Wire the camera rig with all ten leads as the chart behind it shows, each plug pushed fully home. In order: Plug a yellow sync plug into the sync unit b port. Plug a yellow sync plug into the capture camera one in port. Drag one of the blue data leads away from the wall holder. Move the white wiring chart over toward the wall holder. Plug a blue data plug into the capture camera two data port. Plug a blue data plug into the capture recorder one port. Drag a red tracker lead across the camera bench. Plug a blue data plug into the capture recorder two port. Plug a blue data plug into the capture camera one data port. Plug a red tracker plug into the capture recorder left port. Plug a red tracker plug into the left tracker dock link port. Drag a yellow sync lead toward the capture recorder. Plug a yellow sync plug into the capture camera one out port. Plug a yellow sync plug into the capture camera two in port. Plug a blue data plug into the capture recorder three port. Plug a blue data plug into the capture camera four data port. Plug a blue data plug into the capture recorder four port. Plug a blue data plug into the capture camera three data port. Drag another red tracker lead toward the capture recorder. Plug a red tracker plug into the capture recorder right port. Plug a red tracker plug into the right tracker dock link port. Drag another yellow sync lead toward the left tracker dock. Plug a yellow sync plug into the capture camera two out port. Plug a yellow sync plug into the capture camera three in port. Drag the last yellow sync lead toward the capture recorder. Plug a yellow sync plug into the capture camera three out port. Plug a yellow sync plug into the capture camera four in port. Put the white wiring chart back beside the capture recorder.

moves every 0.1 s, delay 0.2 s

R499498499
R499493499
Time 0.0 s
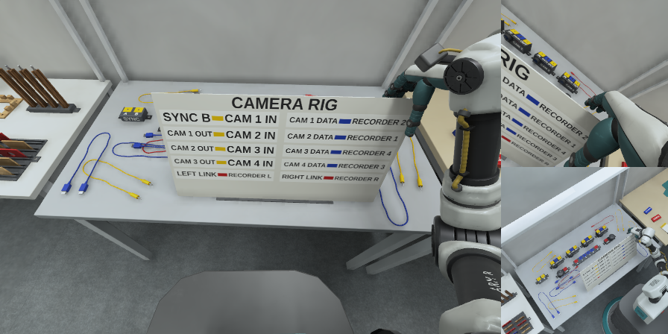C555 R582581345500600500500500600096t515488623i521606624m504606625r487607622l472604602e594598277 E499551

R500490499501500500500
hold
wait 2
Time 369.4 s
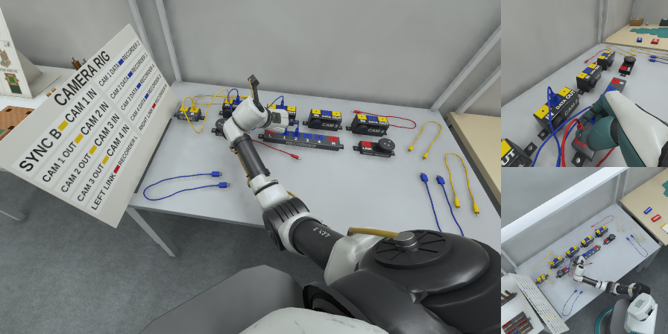C553 R525635407492579561600502510000t515537625i516559626m507545564r490543557l478542551e524618300 E471550

R500507498
R499507498
R499506498
R500505498
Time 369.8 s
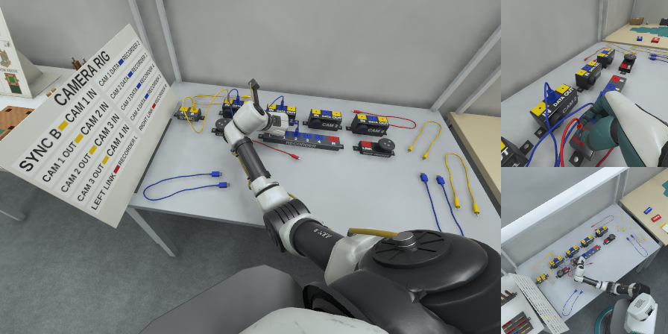C553 R525639406492579560600502510000t515537625i516559626m507545564r490543557l478542551e525618299 E471550

R500502499
hold
R499501499t501511497i502489497
Rt501512496i502487496
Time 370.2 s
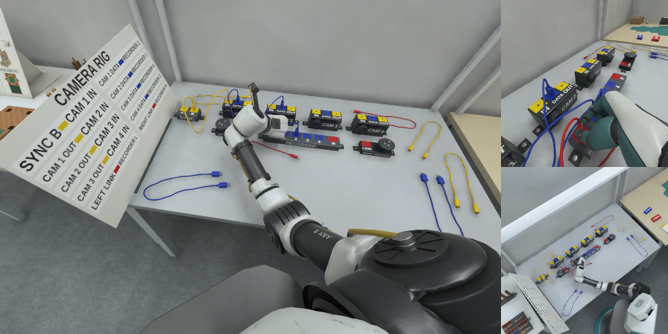C553 R525640406492579560600502510000t515537625i516558626m507545564r490543557l478542551e525619299 E471550

Rt501514495i503486495m500500499r500500499
Rt501516494i503484494
Rt501518493i503482493
Ri502481493
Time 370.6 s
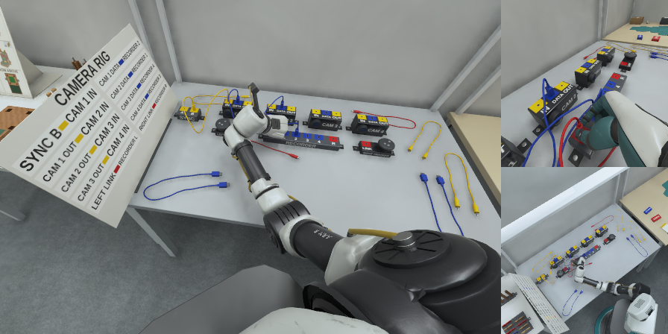C553 R525641406492579560600502510000t516537625i517558626m507545563r490543556l478542551e525619299 E471550

hold
R500502499
R500504499
R499506498500502500500
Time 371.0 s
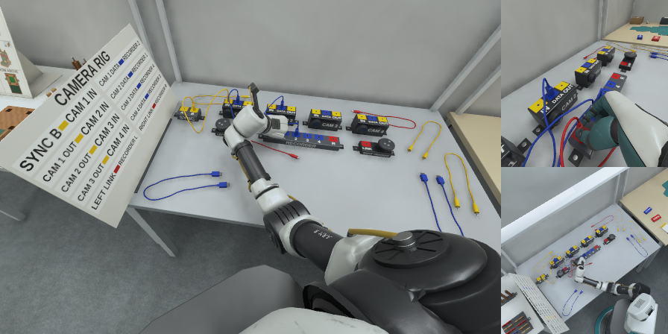C553 R525641406492579560600502510000t515538624i516558626m507545563r490543556l478542551e525619299 E471550

R499507498499505500500
R498507498499510500500
R497506499499514500500
R496505499499515500500
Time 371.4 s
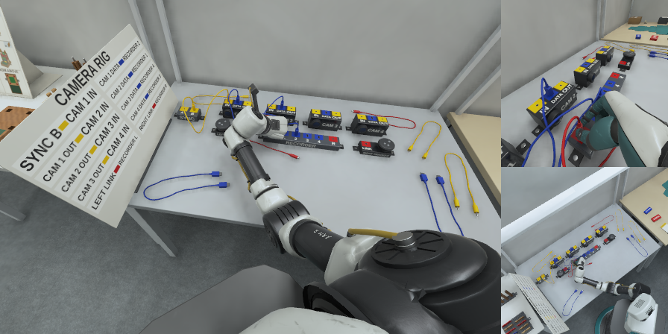C553 R525641407494579561600502507000t516538624i516558626m507545563r490543556l478542551e524618300 E471550

R496505499499514500500
R497505499499511500500
hold
hold
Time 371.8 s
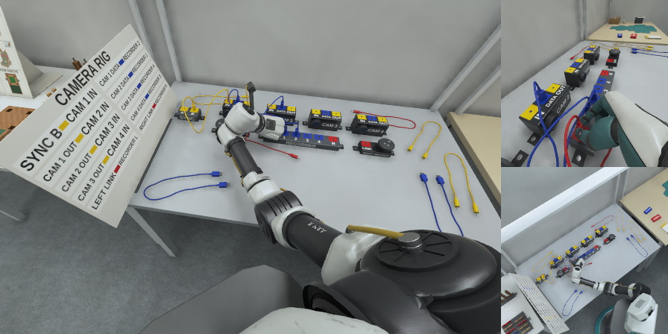C553 R525642407506579561599502487000t517538624i516558626m507545563r490543556l478542551e518613305 E471550

R500504498
hold
hold
R499502499t500513496i503486495
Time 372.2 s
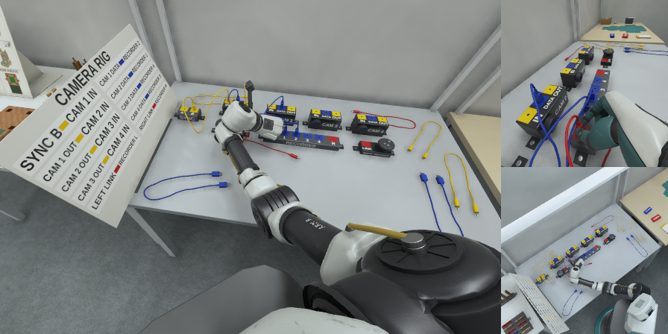C553 R525642407509579561599502484000t517538624i516558626m507545563r490543556l478542551e517612306 E471550

R499499500t500504499i501495499
Rt500499500i500501500
R500499500499499500500t500497500i499503500
R500498500495492498500t500495499i499504499
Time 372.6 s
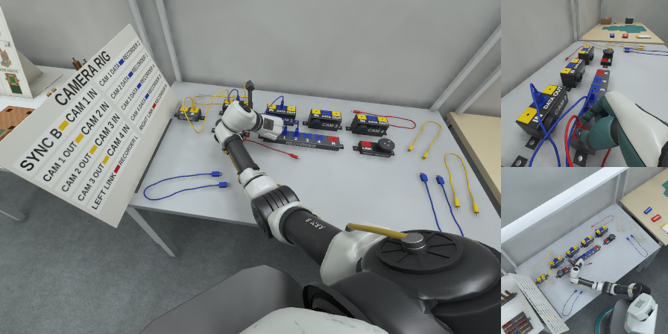C553 R525642407508579560599502484000t517538625i516559626m507545563r490543556l478542551e517612306 E471550

R501495501490484496500t499491500i499507499m500499505r500500503l500498504
R502493501487479495500t498493500i499505499m500499504r500499504l500499503
R502492502487478494500i500502500m500499507r500498507l501498505
R501493502487478494500t499499500r500499504l500500503
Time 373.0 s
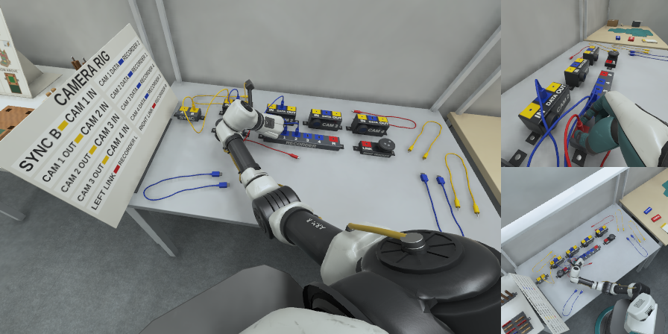C553 R525642407504584554600498497009t516530624i515565625m507544565r490543558l478541553e520613305 E471550

R500494502487479494500m499501504r500501503l500500503
R500494502486479494500i500499500m499500502r500500502l500500502
R500494502487478494500m500500502
R500494502487478494500i500499500m500500502l501500501
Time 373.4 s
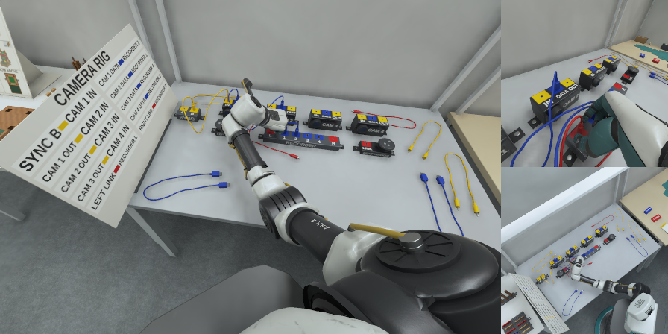C553 R525640407497592538596493526012t515528624i515566626m506544571r490542563l478540557e523613306 E471550

R500494502487478495500m500500502r500499501l501500501
R499494503486478495500m500500502
R500494503486478494500r500499501l500499501
R500494502487478494500r500500501
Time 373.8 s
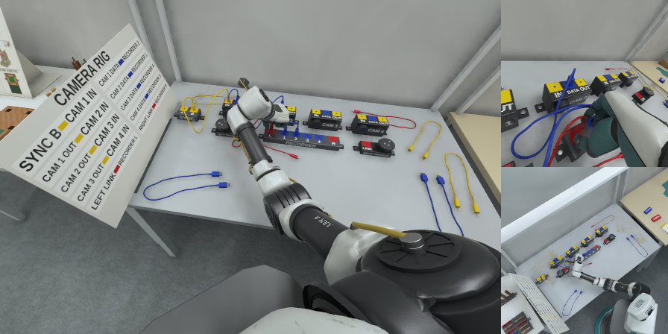C553 R525639408495598520584493554011t515528624i515565626m506544573r490540565l479540559e525611308 E471550

R499495501488480494500
R499496501492486496500
hold
hold
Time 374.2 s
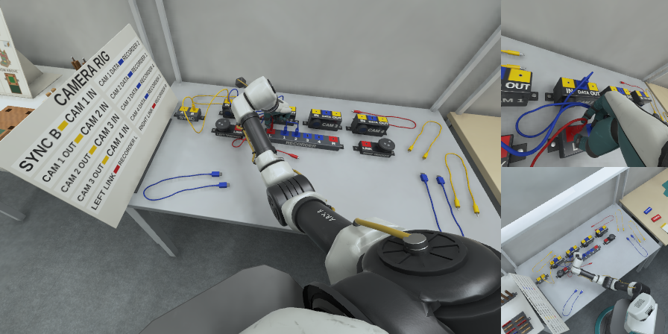C553 R525638408500600502566499575011t515528624i515565626m506543574r490540566l479539559e526608312 E471550

hold
R501498499t500505500i500495500
R502498500
R502498500t500505500i501494500
R501498500t500504500i501494500
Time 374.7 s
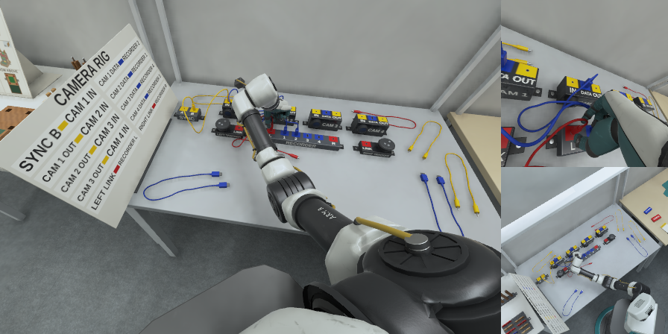C553 R525638408500600500563500577009t515529624i515563626m506544574r490540566l479539559e526608312 E471550

Rt500504500i501495500
Rt500504500i501495500
Ri501495500
Rt500504499i500495499
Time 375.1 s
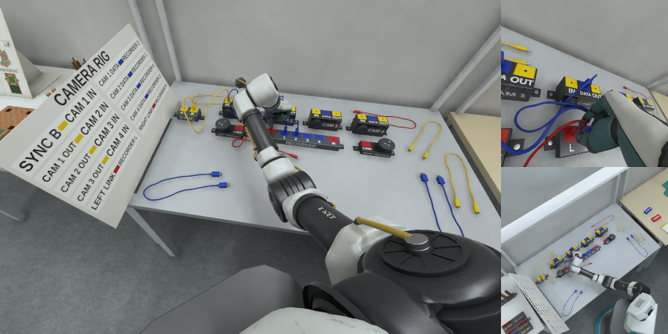C553 R526638409500600500563500577000t515535624i516555626m506544574r490540566l479539559e527608312 E471550

R498499497t501511497i502489496m500500497r500500498l500501498
R497499495t501517494i502484493r500500497l501500497
R497500495m500500497r500500497l501501497
R498501496i503484494m500500497r500500497l501501497
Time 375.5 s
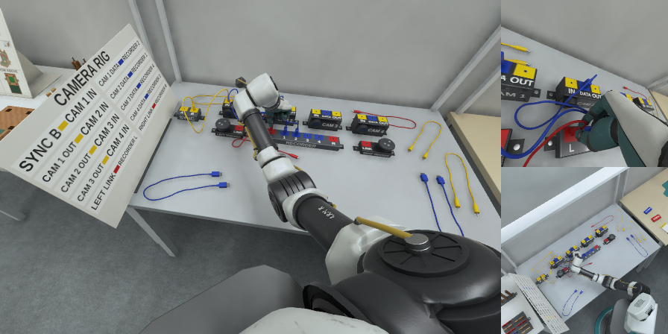C553 R526638409500600500563500577000t515536625i517553626m506544573r490540565l478539558e526608312 E471550

R499503498m500500497r500500497
R499504498m500500497r500500497l500500498
R500505498
R500506498m500500497r500501497l500500498
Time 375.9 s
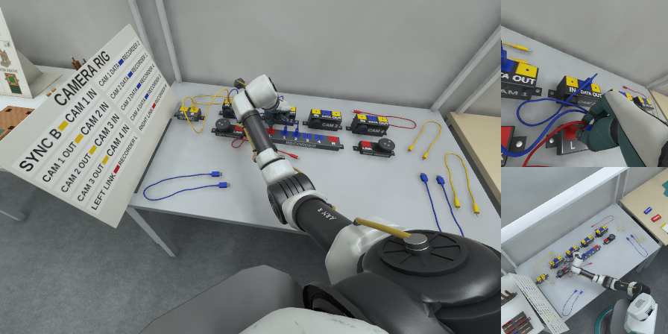C553 R525638408500600501563499577000t515537624i517553626m506544569r490540561l479540555e526609312 E471550

R500506498
Rm500500497l500501498
Rm500500497r499501498
hold
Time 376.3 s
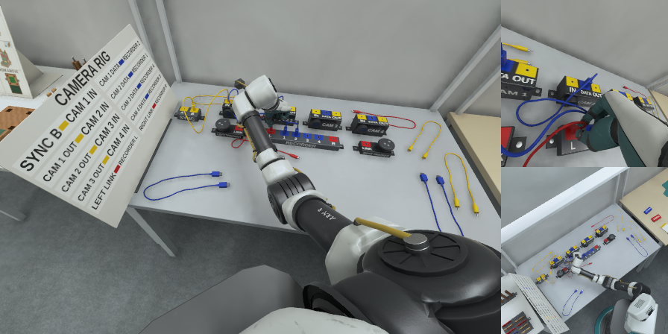C553 R525638409500600501564499577000t515537624i517553626m506544566r491541558l479540553e526609312 E471550

hold
R500506497m500501499r500502499l500501499
R501506496
R501508496
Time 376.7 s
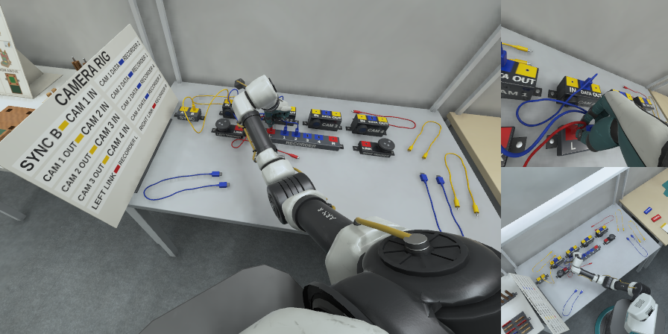C553 R525638409500600501564499577000t515537624i517553626m506544563r490542556l478541551e526609312 E471550

R501510496
R500513496
R500514496
hold
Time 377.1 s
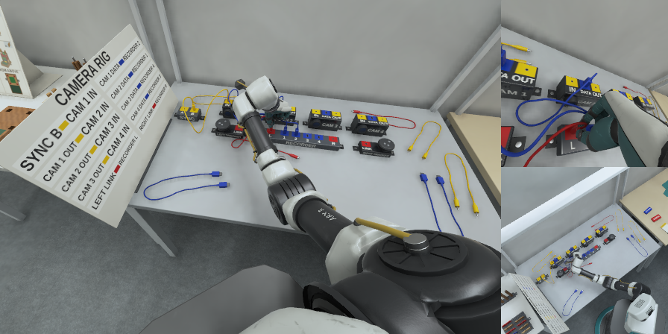C553 R526638409500600502563498577000t514537624i517553626m506545562r490543556l478542551e527609312 E471550

R500510497
hold
hold
R499509496
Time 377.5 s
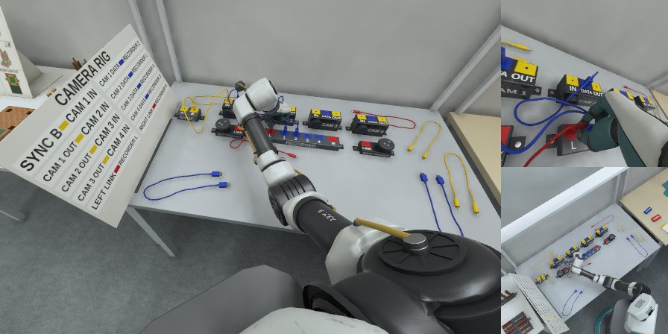C553 R526639409500600502563498577000t514537624i517553626m506545562r490543556l478542551e527609312 E471550

R499504498t502513496i501488495m500500501r500499501l500499501
R499499500t502503498i500499498m500499505r500500503
R499498501t501493500i498510499m500499510r500498505l501497505
Rt502491500i498513500m500499509r500498508l501498505
Rt502491500i498513500m500500506
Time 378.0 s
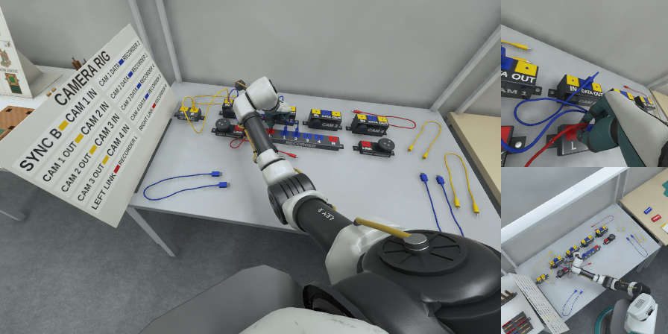C553 R526639408500600500563500577000t514535624i517555625m506544568r490542559l478540553e526609312 E471550

R500497498t501495500i499510500m500500504r500499505l500500502
Rt500499500m500500503r500500502l500500502
Rr500500501
Rm499500501l501500502
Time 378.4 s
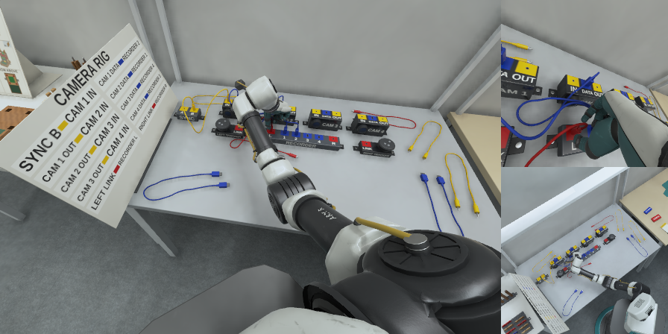C553 R526639408500600500563500577014t515527624i515569625m506544576r490540566l478539558e526609312 E471550

Rm499500500
Ri500500501m500500499
Rm500500498l500500501
R500497499t500502500i500499500
R500490499t500501500i500498499m500500499
R500479498t501505499i501493499m500500498r500500499l500500499
R502465494498499498500t500499500i500501500m501500500r500499500l501500500
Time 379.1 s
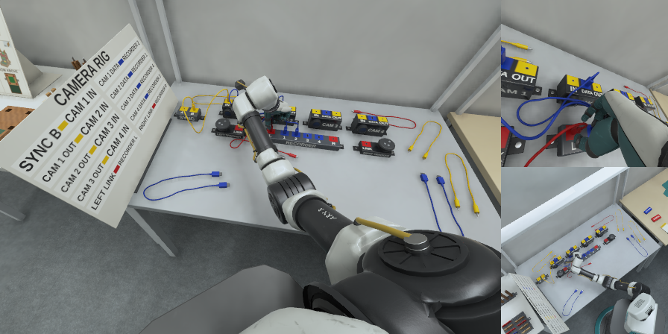C553 R526639408500600500563500577012t515529624i515567625m506544574r490540566l479539560e527608312 E471550

R505457488496497494500t500504499i500496499m500500499r500500499l500500499
R513462475493495488500t500498500i500501500m500500501r500500501l500500501
R521478461490493483500t500504499i500495499m500500499r500500499l500500499
R526495452487491480500t501509498i501491498m500500497r500500497l501500497
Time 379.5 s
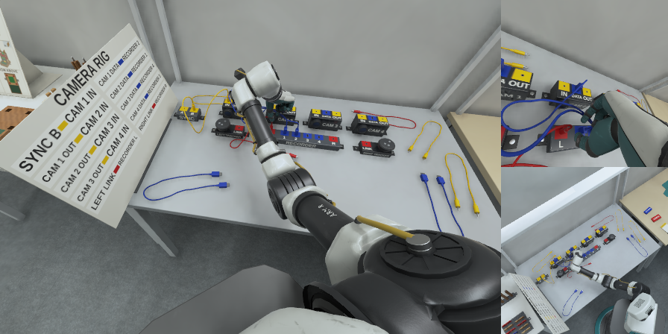C553 R528625404507600496561499579008t515531623i516564624m506544573r490540566l479539559e526607313 E471550

R527507451486490478500t501511497i501489497
R520522462486491478500t499496502i499504502m500500502r500500502l500500502
R512536475487491480500m500500502r500500502l500500502
R505538487490493484500m500500502r500500502l500500502
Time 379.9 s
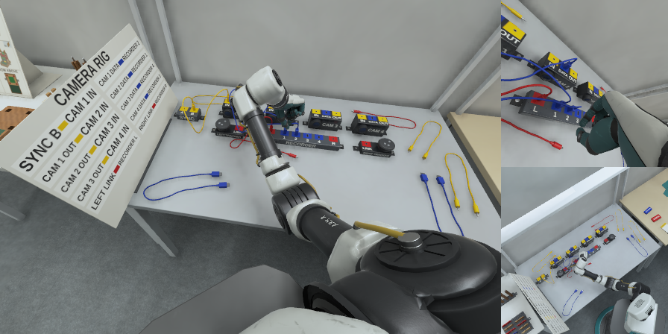C553 R538626387535592482550498586000t516538622i516556623m507544572r490540564l479539557e530615305 E471550

R502532493492495488500m500500501l500500501
R500518496496497493500
R500507498t500499500
hold
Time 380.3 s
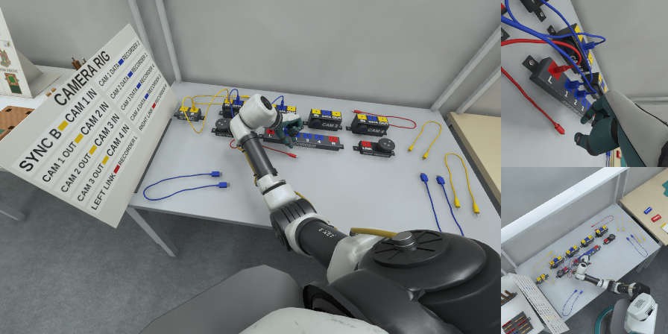C553 R541639383551582475543500590008t515530625i515564626m507544574r490540566l479539560e528619300 E471550

hold
hold
hold
R502513497500498500500
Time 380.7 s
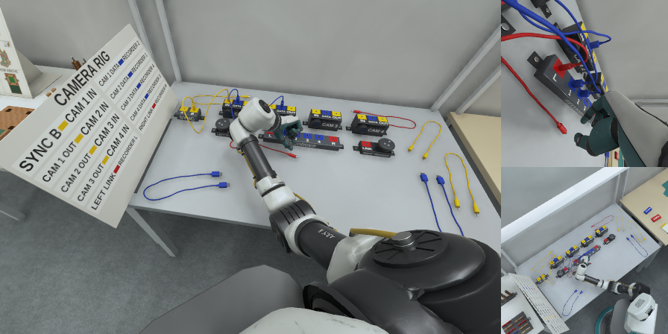C553 R541639383552582475543500590009t515530625i515564626m507544574r490540566l479539560e528619299 E471550

R504526495500497500500
R505531494
R502521497
R500513499
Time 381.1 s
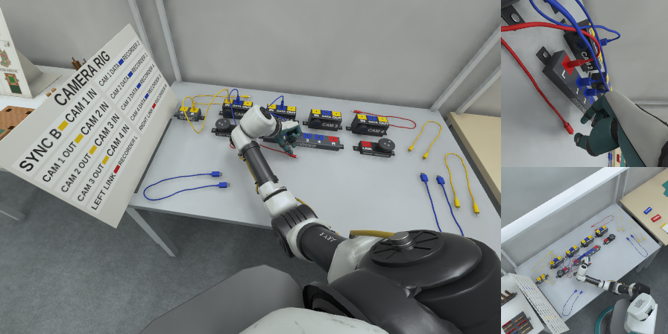C553 R542647382552582476541500591009t515530625i515564626m507544574r490540566l479539560e530621296 E471550

R499507499500500499500
R498504498498501495500
R496501497496502490500
R495500496494502487500
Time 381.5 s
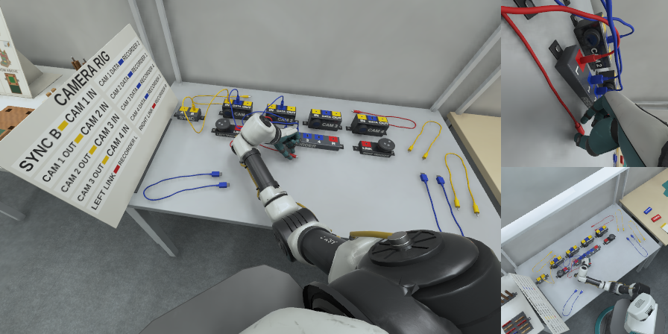C553 R542652382554581476541500591009t515530625i515564626m507544574r490540566l479539560e529621296 E471550

R495500496494503486500
R496500496494503487500
R497500496494503487500
R498501497
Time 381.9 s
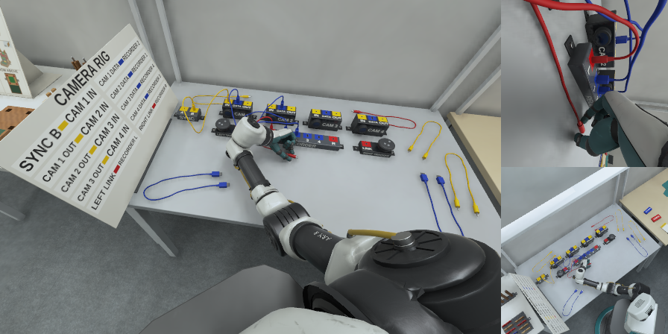C553 R541652381566568467544500590009t515530625i515564626m507544574r490540566l479539560e523618299 E471550

R498502498
R500501499500500499500
hold
Rt501500500
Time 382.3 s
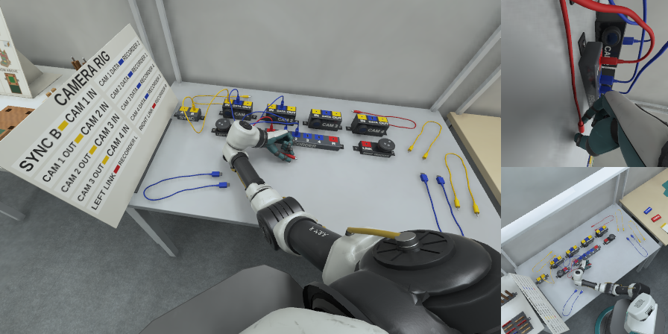C553 R541652380570562464546500589009t514530625i515564626m507544574r490540566l479539560e521617301 E471550

hold
R500500498500500501500
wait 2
Rt502500500
Rt501505500i501494500
hold
Rt501506500i501493500
Rt500505500i501491499
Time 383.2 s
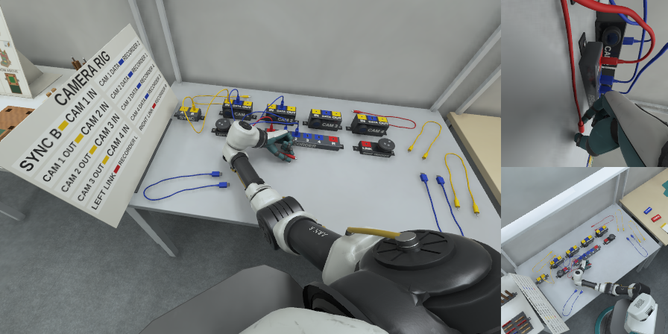C553 R540652380570561464546500589007t515532625i515563626m507544574r490540566l479539560e521617301 E471550

Rt500505500i501491499
Rt500501500i501493499
R500501498t501507497i502489496m500500499r500500499l500500499
Rt502514494i503483493m500500497r500500497l501500497
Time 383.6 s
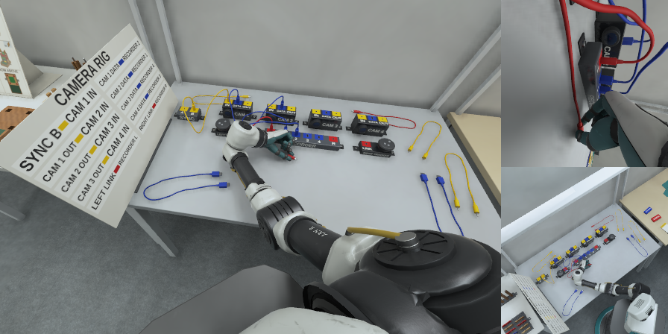C553 R540652380570561464546499589001t515536625i515559627m507544574r490540566l479539560e521617301 E471550

Rt502518493i504480492
Rm500500497r500500497l501501497
Rm500500497r500500497l501500497
Ri502480492m500500497r500500497l500500498
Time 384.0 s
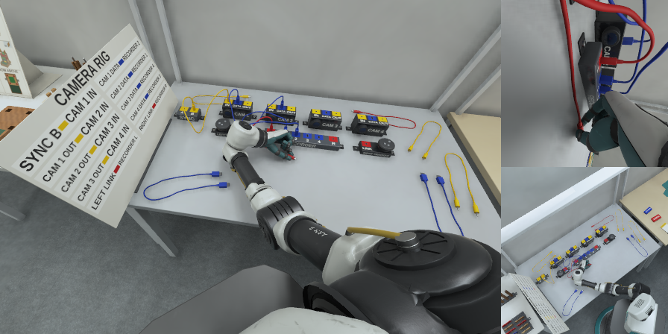C553 R541652381571561464546499589000t515537624i517558626m507544571r490540563l479539557e521617301 E471550

Rm500500497r500500497l500500498
hold
Rt503516494m500500497r500501498l500501498
hold
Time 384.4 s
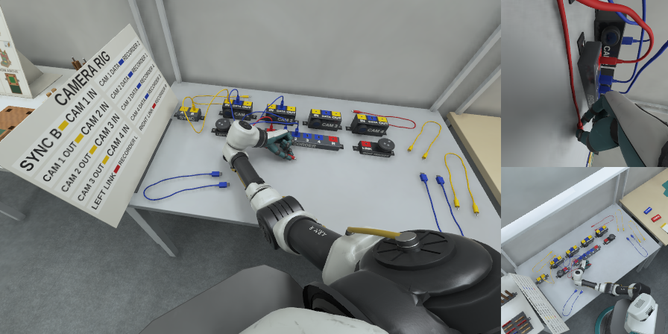C553 R541652381571561464546499589000t515537624i516558626m507544567r491540559l479539554e521617301 E471550

R500500498m500500497r499501498l500501498
R500497498
R500494498
R500491498m500501499r500502499l500501499
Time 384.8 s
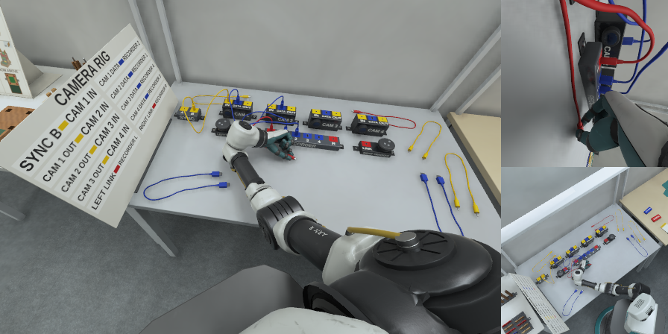C553 R541652381570561464546499589000t515537624i516558626m507544564r490541557l479541552e521617301 E471550

R500487498t501512496i502486495m500501499
R500484498t501507498i501490497
R499485499
R499490499l500500501
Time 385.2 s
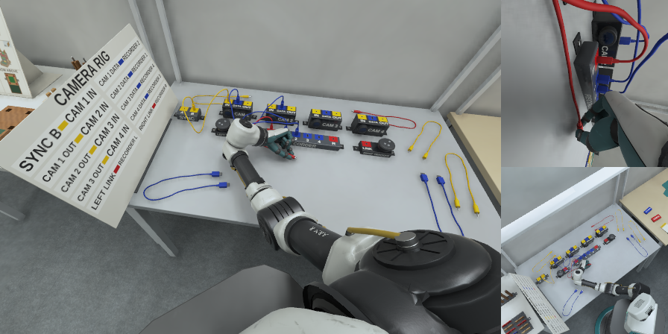C553 R541650380570562464546500589000t516537624i516558626m507545563r490542556l478542551e521617300 E471550

hold
R500498499
hold
R500497499
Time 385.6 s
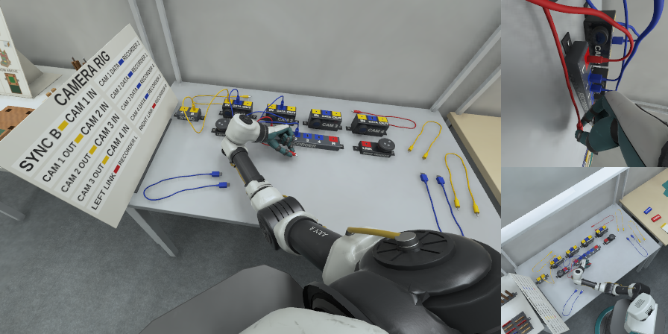C553 R540646380570562464546500589000t516536624i516557626m507545563r490543556l478542551e521617300 E471550

R499486499501500503500
R498473500503499508500
R496457501505497515500
R495448502507496522500t501510497m500500501
R491443505509496527500t501512496i502488496
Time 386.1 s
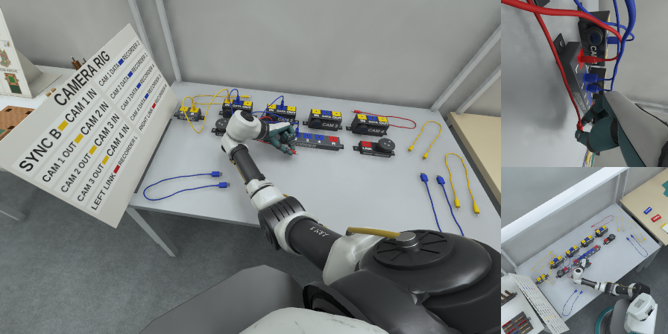C553 R540641380566567466545501589000t516536624i516557626m507545563r490543556l478542551e523617300 E471550

R486446509510495530500t501513496i503486495m499500500
R474462516510495532500t501515495i503485494m500500499l501500500
R463479523510494532500t501516494i503483493
R454491528509495532500t501511496i501489496l500500499
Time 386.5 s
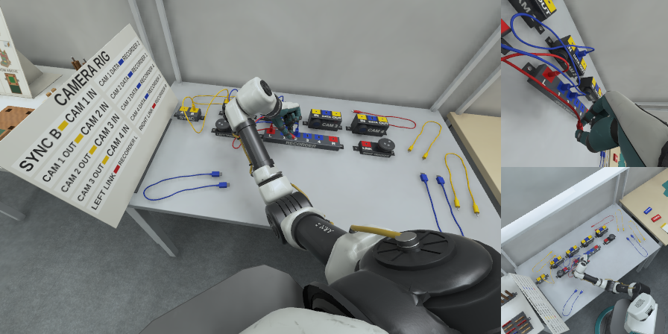C553 R535622384540589479538505592000t516536624i517557626m506545563r490543556l478542551e527614306 E471550

R451496530510495532500t501513496i501487496
R451498531510495533500t501515495i501485495
R453501530510495533500t502516494i503483493
R457507528510495533500t502518494i503482493
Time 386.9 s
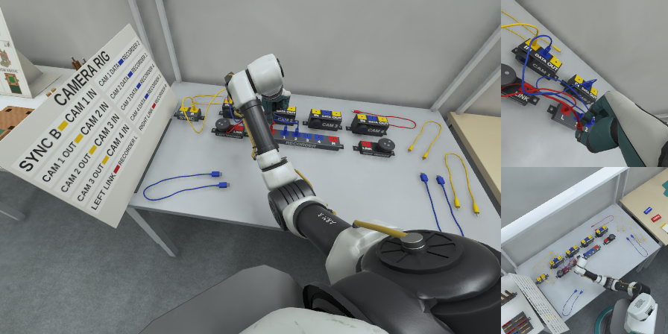C553 R516619396500600493529507596000t515536624i516557626m507545563r490543556l478542551e528611310 E471550

R461516526511495532500
R473530521510496528500
R483539517508497523500t502518493
R493539513505498515500
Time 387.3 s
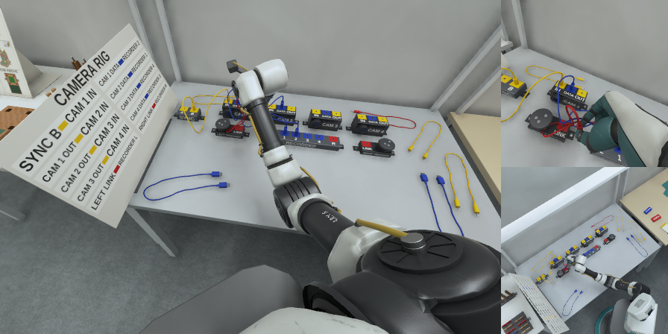C553 R499623407460591505519504598000t515536624i516557626m507545563r490543556l478542551e533612309 E471550

R499531511503499509500i504480492
R501517507
Rt501512496i501485494
Rt502507498i494491496
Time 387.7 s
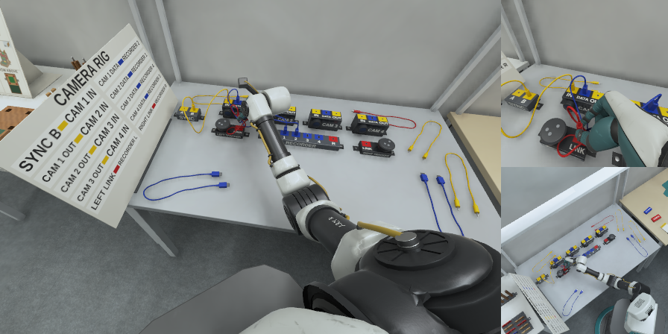C553 R495636413443582508516501599000t515537624i521557627m507545563r490543556l478542551e536614307 E471550

hold
Rm500500501l501500501
hold
hold
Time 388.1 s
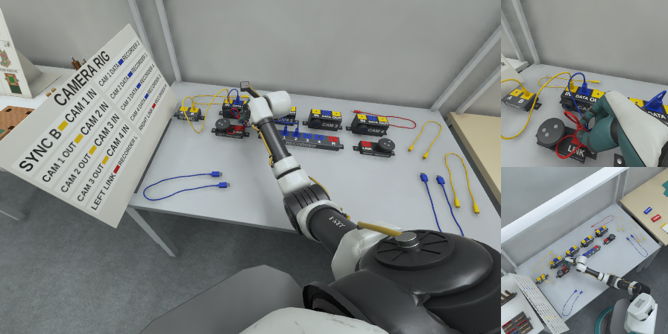C553 R496637413443582509516501599000t513536624i516557626m507545563r490543556l478542551e536614307 E471550

R499502493501500504500
R498506489501500508500
R499510489501500507500
R500509494
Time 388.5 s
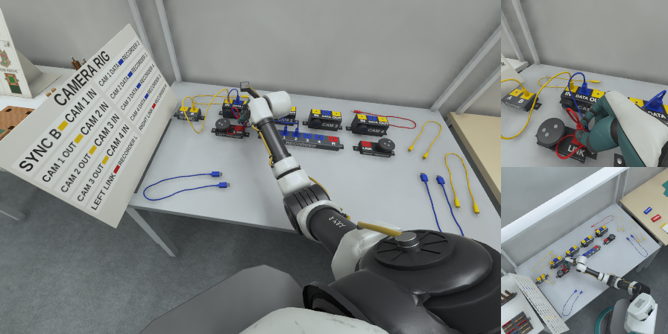C553 R495637412441580509516501599000t514535624i516557626m507545563r490543556l478542551e538616305 E471550

R500507497
R499505499
R500501502
R501499506
